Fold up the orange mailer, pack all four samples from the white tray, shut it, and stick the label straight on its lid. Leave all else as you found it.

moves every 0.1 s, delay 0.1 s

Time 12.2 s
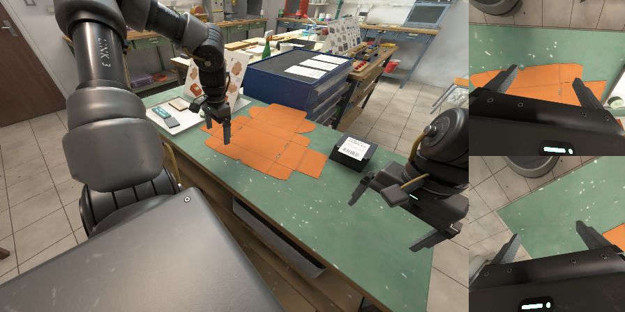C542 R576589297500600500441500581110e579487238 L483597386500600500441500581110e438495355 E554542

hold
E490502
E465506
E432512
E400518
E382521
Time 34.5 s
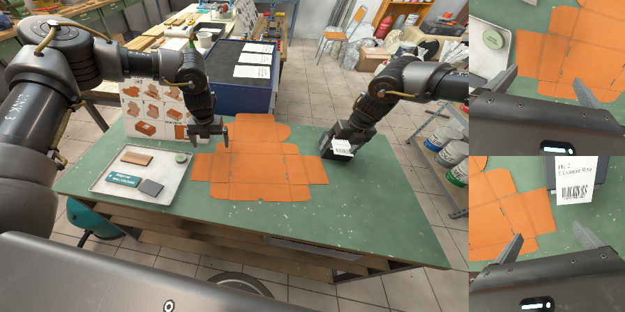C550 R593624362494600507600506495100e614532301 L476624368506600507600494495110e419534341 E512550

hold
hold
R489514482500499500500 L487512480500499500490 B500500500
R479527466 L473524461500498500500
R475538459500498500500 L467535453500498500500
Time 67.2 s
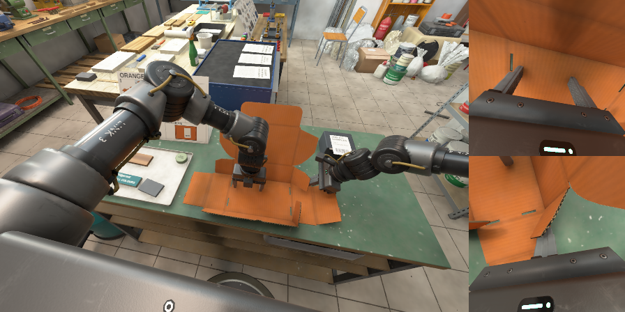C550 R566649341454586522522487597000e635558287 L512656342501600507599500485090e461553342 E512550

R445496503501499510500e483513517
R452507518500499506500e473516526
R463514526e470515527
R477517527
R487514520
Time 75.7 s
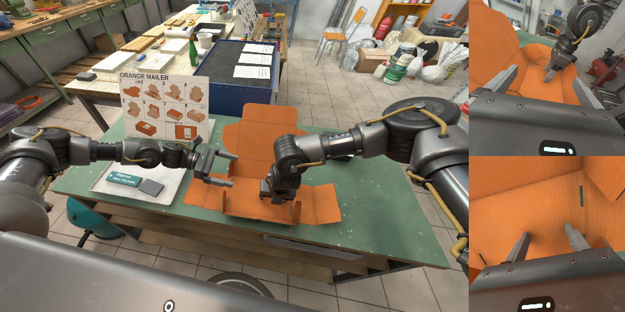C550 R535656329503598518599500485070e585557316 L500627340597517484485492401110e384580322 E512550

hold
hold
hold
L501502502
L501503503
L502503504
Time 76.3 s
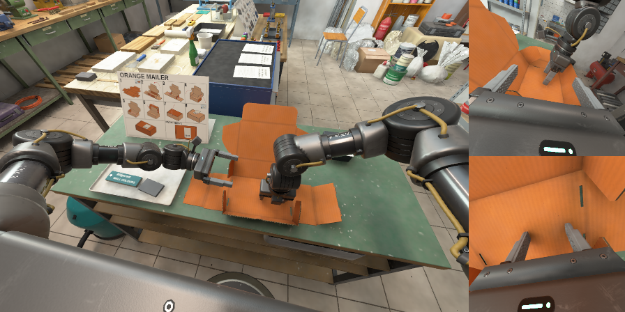C550 R535656329503598518599500485070e585557316 L500626341598514483484493402110e384582322 E512550

hold
hold
hold
L500508501497500500500
L499515498495500500500
L498516492
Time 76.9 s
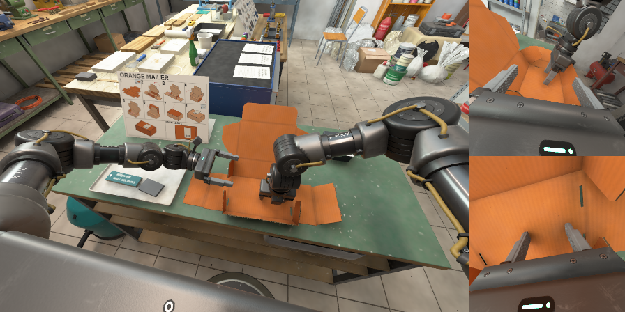C550 R535656329503598518599500485070e585557316 L500627341598514483484492402110e384582322 E512550

L498511488501500500500
L498508488505500500500
L499510491506500499485
L500509498506500499500
L500510503505500500469
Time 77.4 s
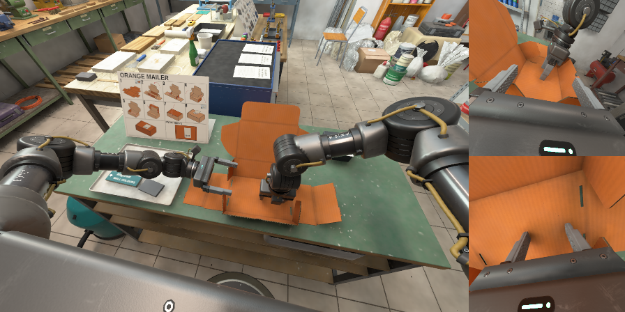C550 R535656329503598518599500485070e585557316 L499632336598513484484495401110e383585320 E512550

L501510504
R501513499 L501510503500500500469
R501509499 L501511502
R501504499 L501511502499500501476
R501496499 L500513502
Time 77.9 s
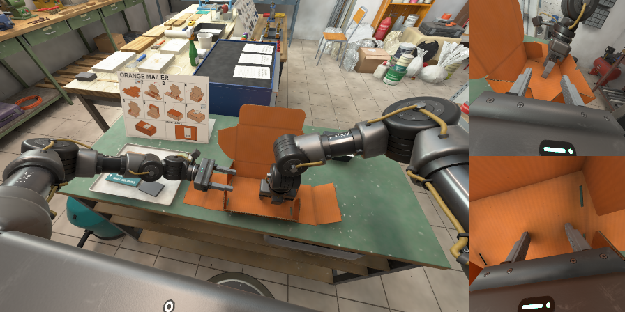C550 R535656329503598518599500485070e585557316 L499635336598513484484501401058e384587320 E512550

R501485499500500500460 L500511501499500501487
R502462499501500500460 L500512501
R504443499502500500460 L500511501
R513439499502500502460 L499512502
R524448498502501505463 L499514502
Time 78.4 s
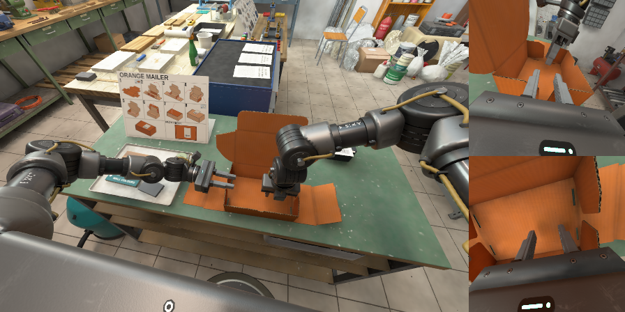C550 R535643328502598519599500485037e587548316 L499637336598512484484500401029e385589320 E512550

R540465496502501509500e565475472
R553480494502500513500e585492457
R562492494502500516500e601510439
R566499494502500518500e598522424
R566507497502500518500e586528416
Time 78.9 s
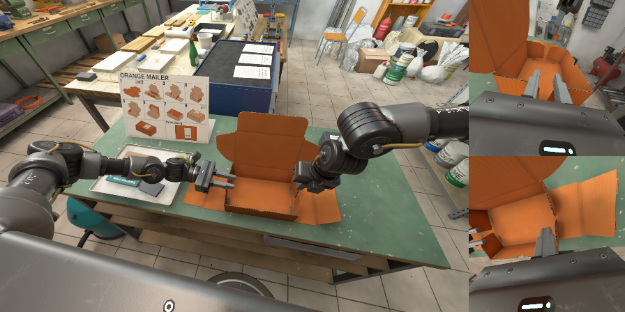C550 R555627325487596523597517484000e620538300 L499638336598512484484501401027e386589320 E512550

R565513501502499518500e567530416
R562520507501499517500e549529427
R561526511500498517500e531526442
R557532514499498517500e517524464
R552537516499498515500e507524482
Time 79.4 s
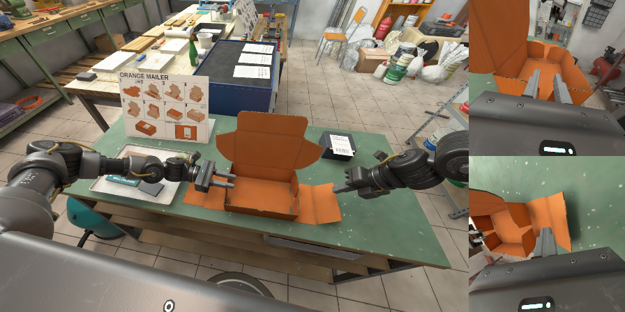C550 R585633326459588524588545486000e650551265 L499637336598512484484501401028e385589320 E512550

R531547514500499510500e498526501 Le503503501
R507551511500500505500
R495538506 L499513502
R495519504
hold
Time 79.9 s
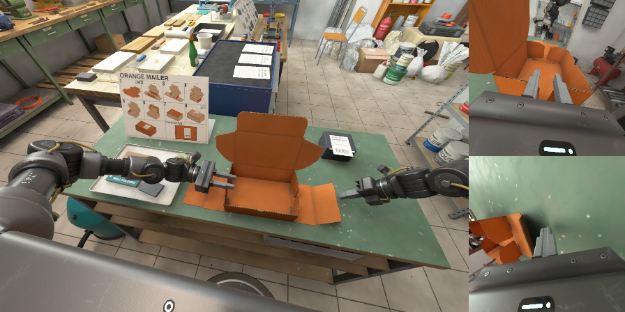C550 R597653330446581522581558487000e650563263 L499638336598512484484501401027e385589320 E512550

hold
hold
hold
hold
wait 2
R481505507
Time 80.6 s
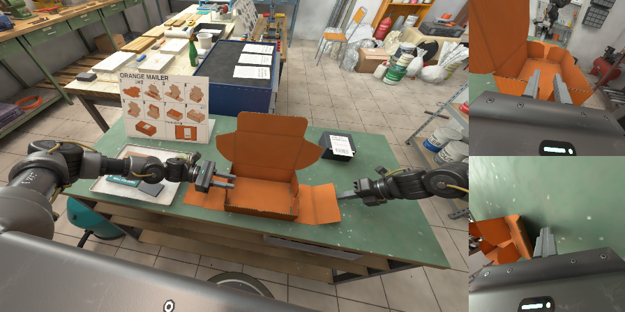C550 R597654331446581523581557487000e649564264 L499638336598512484484501401027e386589320 E512550

R462507511499499500500 L499513502500499502500
R453507511 L499514502
R460503510 L499514502500499502497
R473494506501501500500
R483486504502501500500
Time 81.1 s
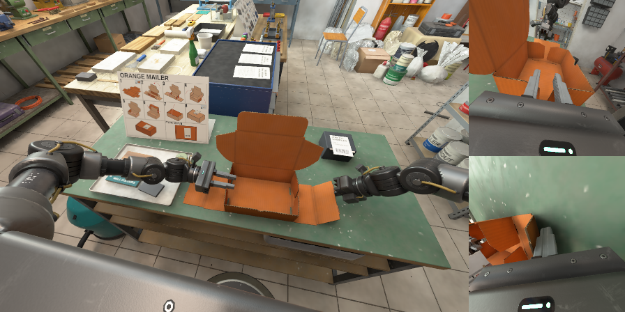C550 R581656334446581522581557487000e645567271 L500638336598512484484502401027e386589320 E512550

R489478504504503499500
R487474504505503499514e505488495
R484474505506505498500e505488495
R482478505507505497532e503490498 L498512502499500502503
R481482505508505496500
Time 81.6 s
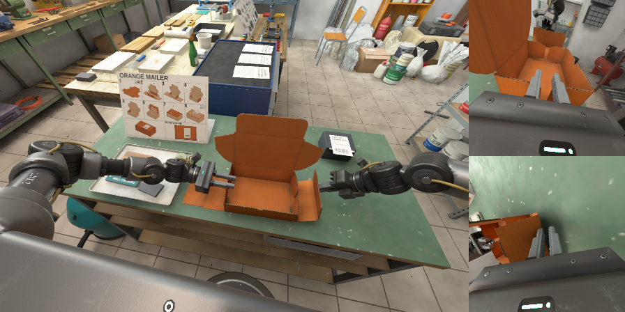C550 R575644335450580532582556487017e646563270 L499638336598512485484502401022e385589320 E512550

R480487505507505495525
R480489505506505494500
R479489505506504494514
R476489505505503496500
R473491506504502498500 L498512502499499502492
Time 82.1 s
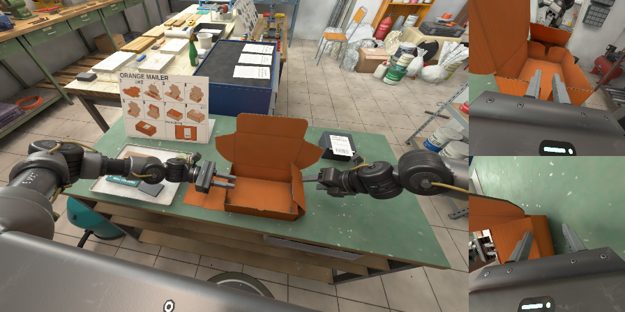C550 R566637336460580546585551487060e644561273 L499638336598512484484503401023e386589320 E512550

R472498506502501499500
R472504507 L498513502
R473512506 L499511502
R476516505499500499493 L499509502500500501500
R484520503498500492500e475503528
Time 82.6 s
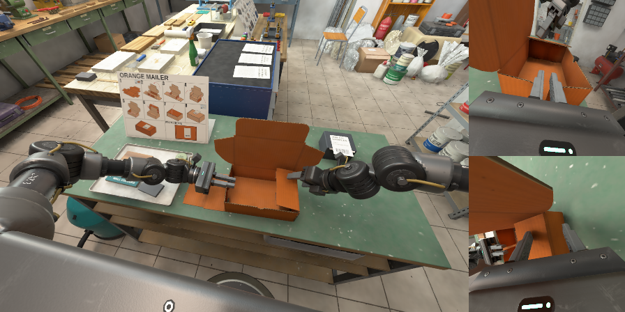C550 R553637338462579548586550487060e637563283 L499639336598513485484502401013e386589320 E512550

R493520502497500485482e467493535
R500519502497500480500e461487539
R500519502496500480490e456489538
R503519502496500479500e453489537
R502518501496500480495
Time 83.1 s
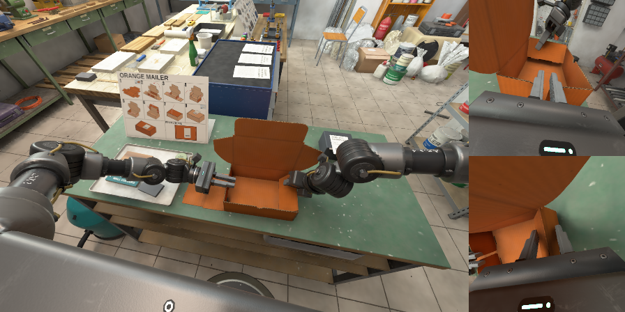C550 R551645338484588545595525485033e622561299 L499639336598512484484503401013e386590320 E512550

R503517501497500481500
R503517501497500484490
R508512501498500490490
R510508500498500496490
R512505500499500499490
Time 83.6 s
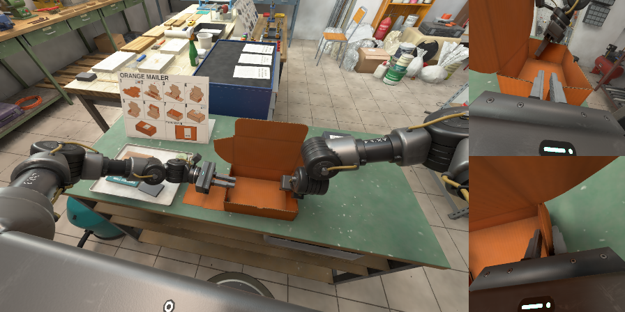C550 R552650338506590542599501485021e602558311 L500639336598512484484503401013e387590320 E512550

R512504500499500499489
R509504500
R506505501
R505508501
R505513501
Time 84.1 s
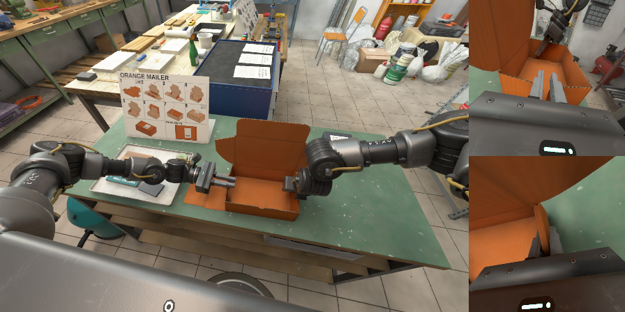C550 R555651338506591542599501485011e605558309 L500639336598512484484503401014e387590320 E512550

R505516501
R505519501
R504520501
R503520502
R502519503
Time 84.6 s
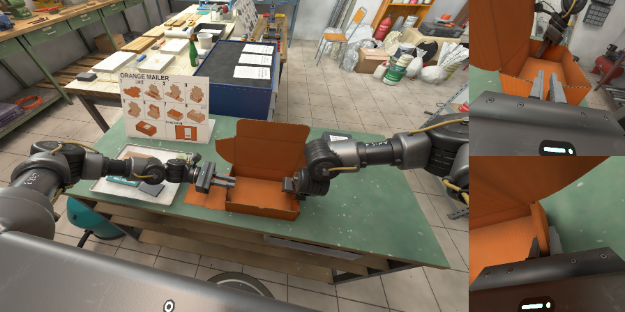C550 R555654338506592538599500484010e605560310 L500640337598512485484503401013e387590321 E512550

R502518504504499498511
R504515504504499494500
R506514504504499489520
R506513504504499486500e464504514
R505513505505500487500e462501514
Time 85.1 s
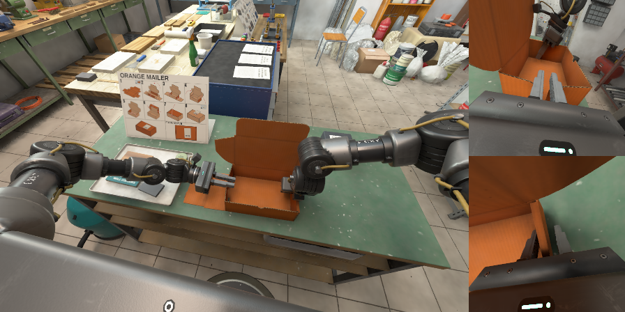C550 R555654337513593535599492486030e600560312 L499640337598512485484503401013e386590321 E512550

R504513505506501491500
R502513505
hold
hold
R500504506506502501500
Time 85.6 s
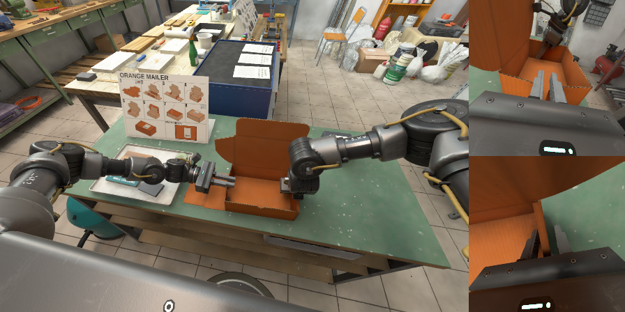C550 R556654337519592535598484487030e593557314 L499639337598513485484503401013e386590321 E512550

R499494506507502505505
R497482505508502509500
R495469500505502511507
R494452493498501510500
R493444487491501506530e510446493
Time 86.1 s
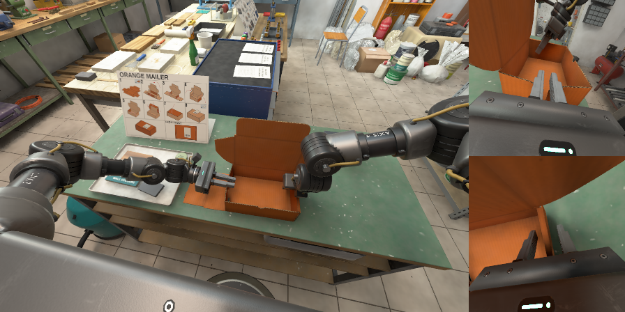C550 R554645337508592539599498485040e601553311 L499639336598512484484503401013e386589320 E512550

R481454485487500503500e487450501
R465474485486500501500e468464509
R455497489487500501500e459486514
R457513496490500501500
R471532500494500501500
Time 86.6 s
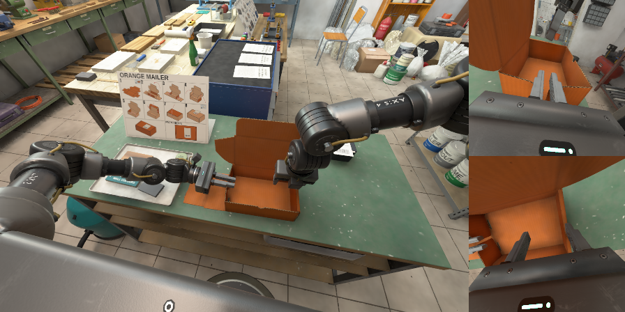C550 R541631330504598522599500485070e594535312 L499639336598512484484503401013e386589320 E512550

R485545501497500501500
R496553501498500501500
R499552501 L500507501499499502513
R500539501 L500501501498499502500
R500524501 L500492501497499502527
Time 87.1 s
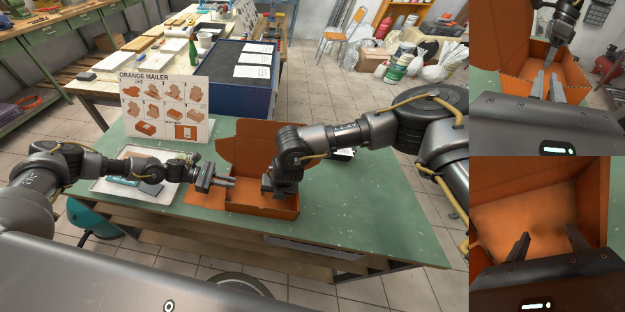C550 R535652330503599516599500485070e585551316 L499638336598512485484503401020e386589320 E512550

R500513501 L495484501
R500510501 L489477502496499503540
R500511500 L477479504491493514540
R501514500 L465491505483486527540
L458501506478482535531
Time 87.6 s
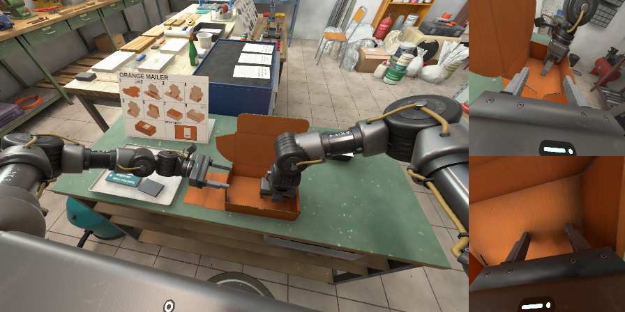C550 R535656330503598517599500485070e585556316 L493630337597523489491491401076e379582319 E512550

L458504506476480537500e480452496
L463507507477478535500
L467509508479475534500
L473514507481471532500
L478516507483468531500
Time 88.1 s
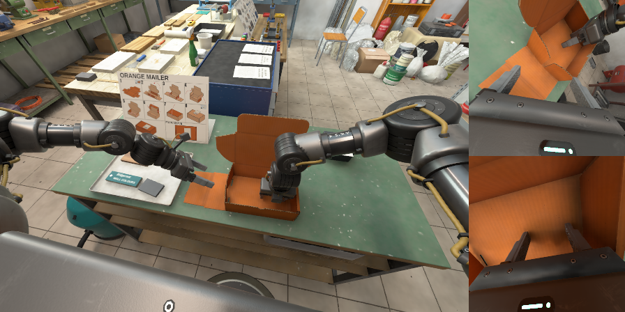C550 R535656331503598517599500485070e585557316 L475633339570571503541464416100e371562317 E512550

L482518507484466530500
L485519507486464529500e552479539
Re496507500 L487520507487463528500e563479540
L488522506488465527500
L491528506491473521500
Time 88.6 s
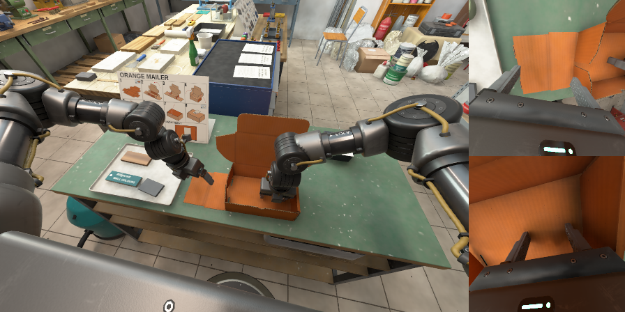C550 R535656331503598517599500485070e585556316 L466641341525596510591479465100e389552332 E512550

L494534504494483514500
L497526502
L499513501
hold
hold
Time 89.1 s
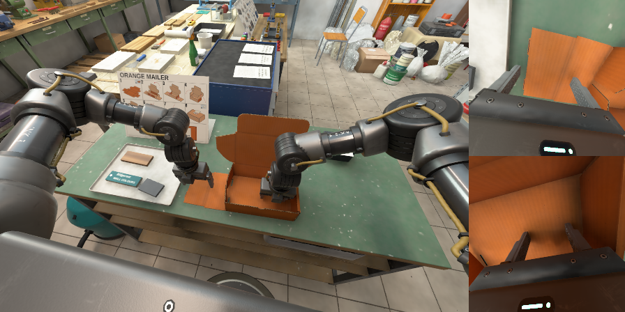C550 R535656330503598517599500485070e585556316 L464651342508599507599493486100e404555339 E512550

hold
hold
L502510502499500501500
L503517502
L503517502
L502511503
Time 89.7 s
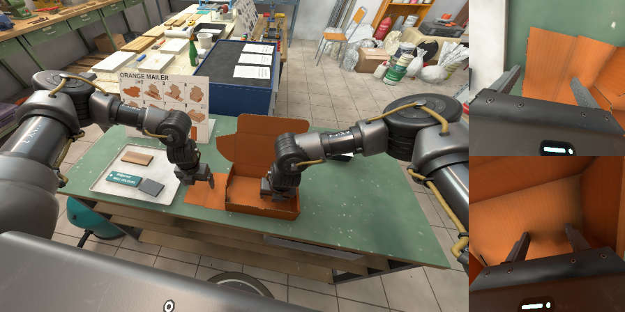C550 R535656331503598517599500485070e585556317 L464654342507600506599494485100e406557340 E512550

L504505502
L506503500
L508503500
L509502500
L508499500499500499500
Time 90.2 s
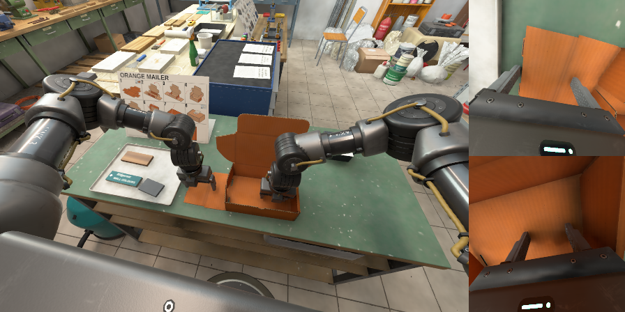C550 R535656331503598517599500485070e585556317 L466656342506600506599495485101e409559340 E512550

L506495501
L507488501
L509483500
L512479500
L516478499500500498500e507482503
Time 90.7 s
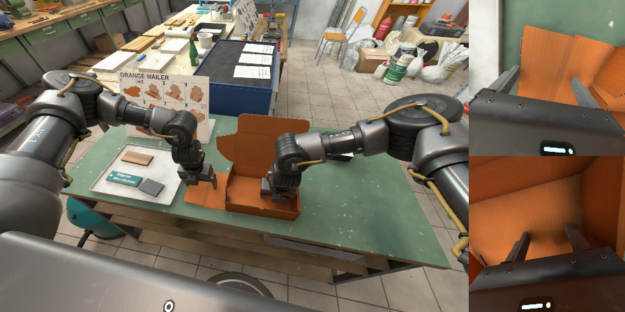C550 R536656330503598517599500485070e586556316 L467652342505600506599496485101e410556341 E512550

L520478498504500497500
L525480498509500496500
L531484497511500496500
L535489496510499496500
L538494496507499497500
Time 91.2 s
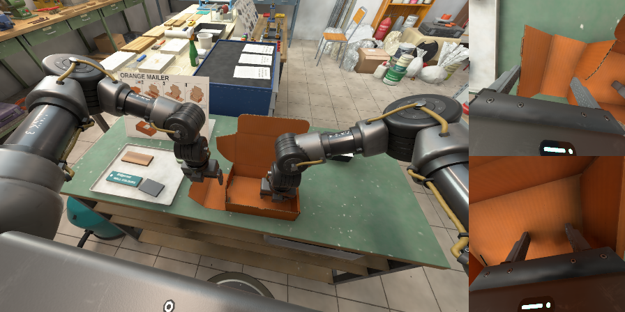C550 R535656331503598517599500485070e585556317 L474642341507599516599496485100e417549343 E512550

L534496497504500497490
R501514500 L509491502500500494460
L480484508496500489460
L461484514494500485460
L457489517494501483460e400507466
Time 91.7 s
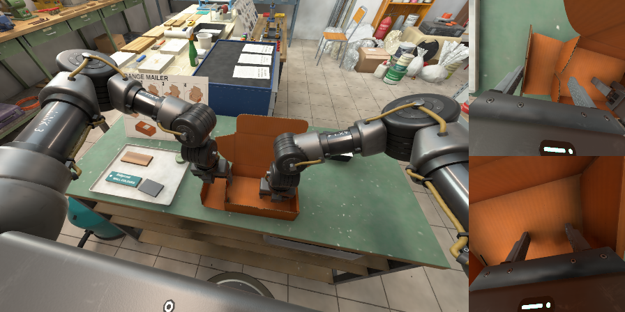C550 R534656331502598517599500485070e583556317 L481637340514597521598488486082e417547343 E512550

L458499519494501483460e408514459
L460508522494502483460e420518454
L461515523494502482461
L462518524494502482500
L466522522494501483500
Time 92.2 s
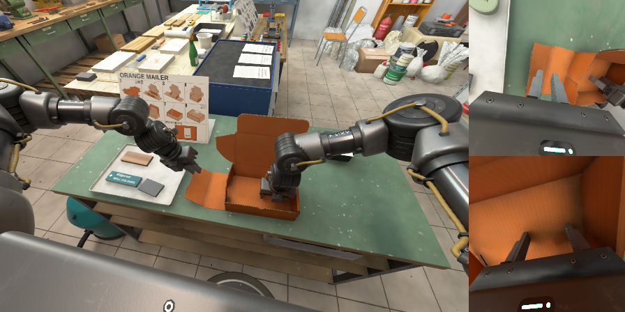C550 R535656331503598517599500485070e585556317 L462637348541590511591460486010e378554324 E512550

L474525519495501486500
L491534512
L507538505499500497500
L512529500
L507513501
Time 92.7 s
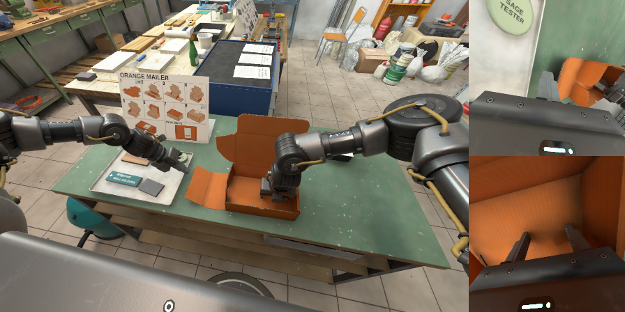C550 R535656331503598517599500485070e585556316 L453650355558581504581443488000e371564317 E512550

hold
hold
L518505498
L534509496500500499500e518509514
L542509494e523509518
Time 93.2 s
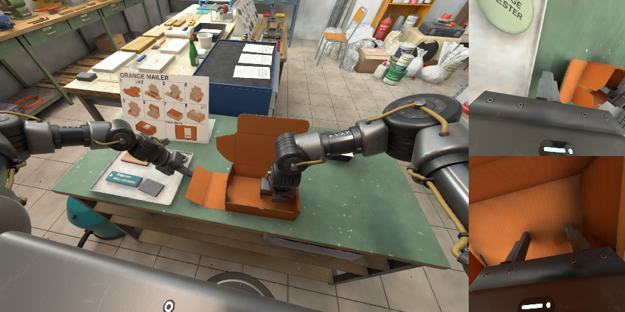C550 R535656331503598517599500485070e585556317 L456653354558581505581443488000e373566318 E512550

L537504496
L527494497501499500500
L518485498502499500500
L513478499504497500500
L514474500505496499514
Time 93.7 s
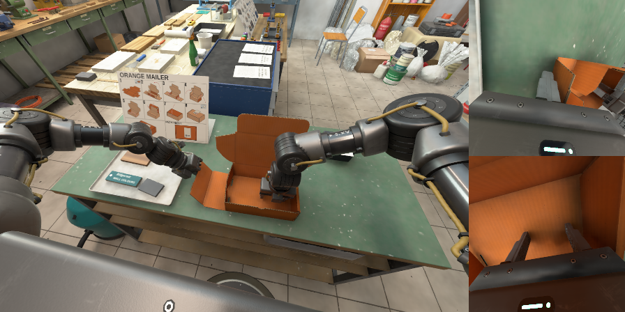C550 R535656330503598517599500485070e585556316 L471652351558581507581443488000e380568324 E512550

L517475499507496499500
L517478499508495500532
L519482499508495502500
L521486499508495503530
L521489498508495504500
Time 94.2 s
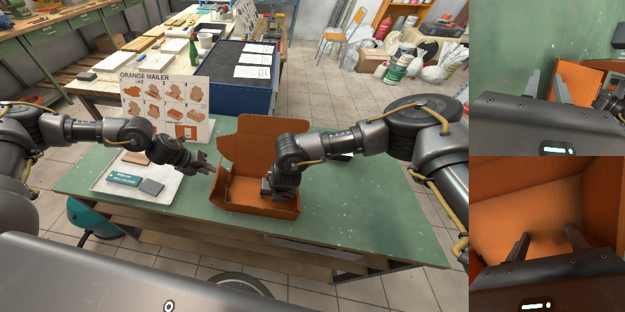C550 R535656331503598517599500485070e585556317 L478641351557579521582444487032e381564325 E512550

L521490498507496504514
L524490498506497503500
L528491498505498501500e531494518
L529497497
L528504498
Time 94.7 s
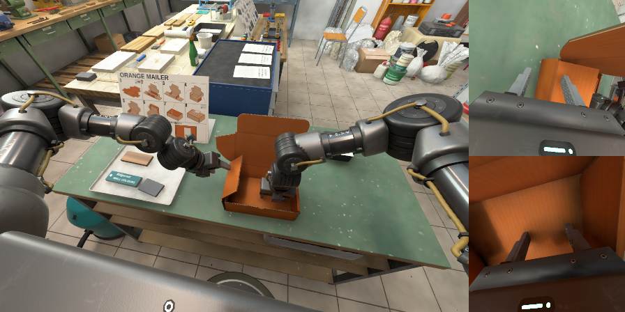C550 R535656331503598517599500485070e585556317 L488635349551579534586450487060e392562333 E512550

L526512498
L524517498500500501493
L517520499501500508500
L509521500502500515482
L502519502502500520500
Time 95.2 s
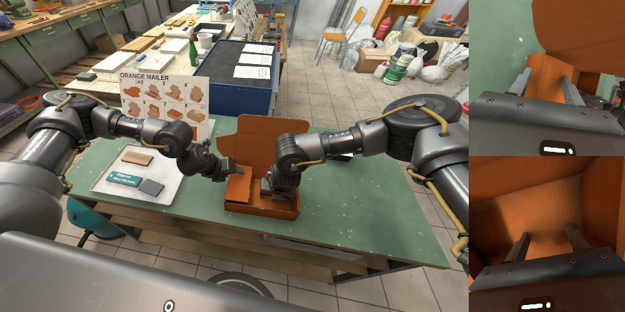C550 R535656331503598517599500485070e585556317 L500640347549580535587452486054e407566339 E512550

L502520501502500520490e563483514
L500520503502500521500e563487509
L501520502502500520491e561493505
L500519503502500519495e557497500
L502517502502500515490e548498498
